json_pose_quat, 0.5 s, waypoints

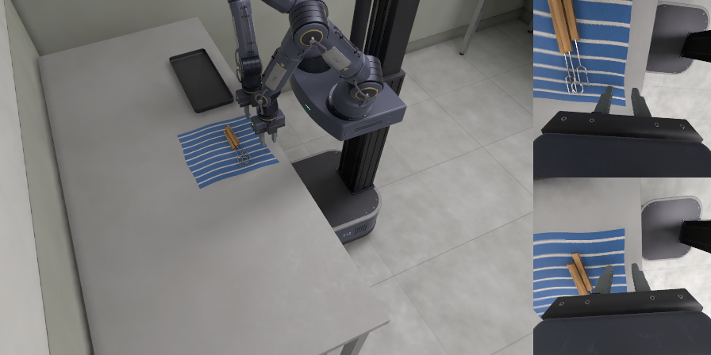R 364 -34 57, 0 0 -100, -100 -1 0, 34. L 363 115 57, 0 0 -100, -100 0 0, 34. Base. Camera 753 1098 1195, -22 -57 -79, -92 38 -2
{"right": {"position": [0.364, -0.034, 0.057], "rotation": [0.000, -0.709, 0.705, 0.000], "gripper": 0.034}, "left": {"position": [0.363, 0.115, 0.057], "rotation": [0.000, -0.709, 0.706, 0.000], "gripper": 0.034}, "base": [0.000, 0.000, 0.000]}

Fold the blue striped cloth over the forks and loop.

{"right": {"position": [0.368, -0.035, 0.013]}, "left": {"position": [0.365, 0.114, 0.013]}}
